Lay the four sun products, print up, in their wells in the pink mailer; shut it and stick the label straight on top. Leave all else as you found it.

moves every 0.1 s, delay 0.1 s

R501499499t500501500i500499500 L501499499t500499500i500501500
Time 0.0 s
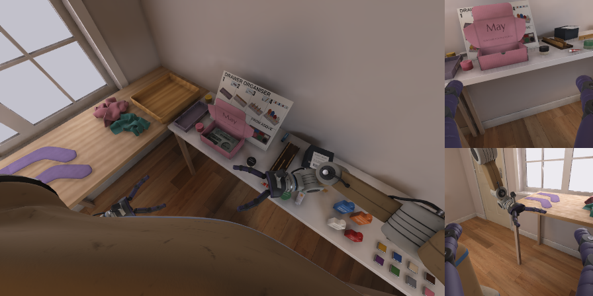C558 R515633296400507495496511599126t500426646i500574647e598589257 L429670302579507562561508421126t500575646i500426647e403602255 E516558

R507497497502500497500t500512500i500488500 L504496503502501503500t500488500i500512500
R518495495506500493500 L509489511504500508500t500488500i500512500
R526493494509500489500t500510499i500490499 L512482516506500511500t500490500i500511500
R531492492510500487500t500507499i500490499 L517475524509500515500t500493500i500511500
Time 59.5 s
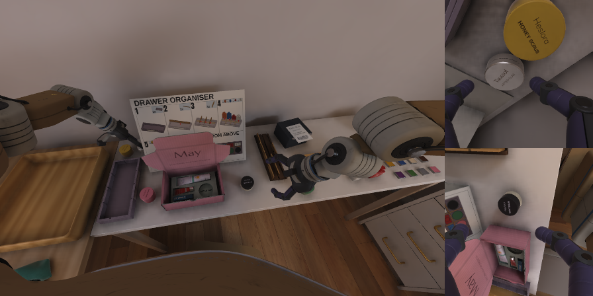C552 R540614307470592525508529405076t500434646i500527647e613536286 L403645372520594526421500562065t500520646i500439646e400555304 E506552

L503506500
L502500499
hold
hold
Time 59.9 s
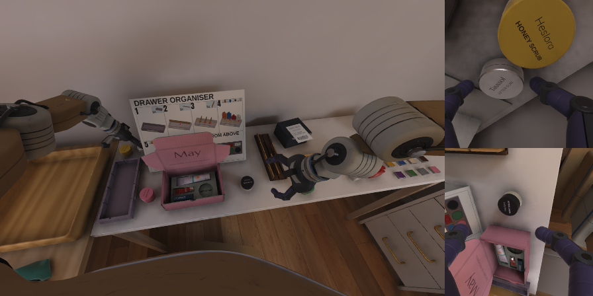C552 R540614307470592525508529405076t500434646i500527647e612536286 L403648373520594526421500562065t500520646i500439646e403557305 E506552

hold
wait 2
L501497496
hold
hold
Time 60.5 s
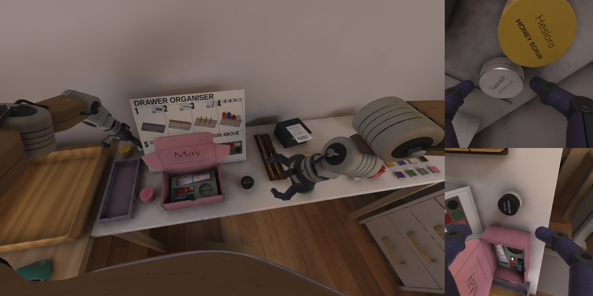C552 R540614307470592525508529405076t500434646i500527647e613536286 L403648373520594526421500562065t500520646i500439646e402557304 E506552

L501498497
hold
Lt500497501i500512501
hold
Lt500497501i500510501
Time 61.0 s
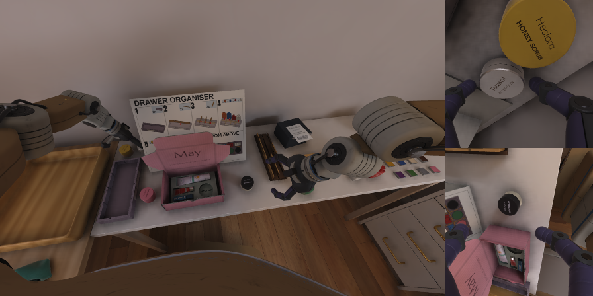C552 R540614307470592525508529405076t500434646i500527647e613536286 L403648373520594526421500562052t500518647i500449647e402557304 E506552

Lt500495500i500507500
Lt500494499i500506499
Lt500494499i500506499
Lt500493498i500508499
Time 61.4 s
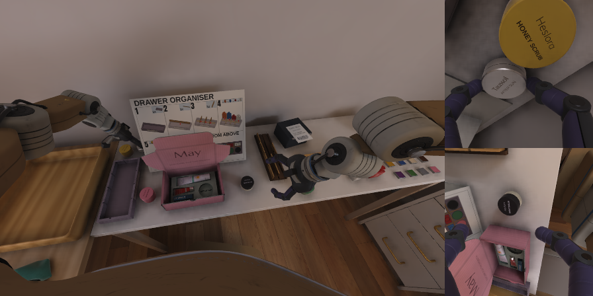C552 R540614307470592525508529405076t500434646i500527647e613536286 L403648373520594526421500562048t500515647i500451647e402557304 E506552

Lt500493498i500511500
Lt500492498i500513500
hold
Lt500491497
hold
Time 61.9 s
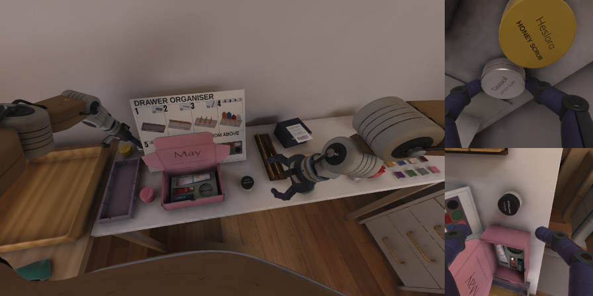C552 R540614307470592525508529405076t500434646i500527647e613536286 L403648373520594526421500562047t500514648i500451647e402557304 E506552

hold
Rt500523501i500495500 L501484496
L500470492
Rt500519500i500495500 L498462479497499499500
Rt500510499i500495500 L498463466495499497500
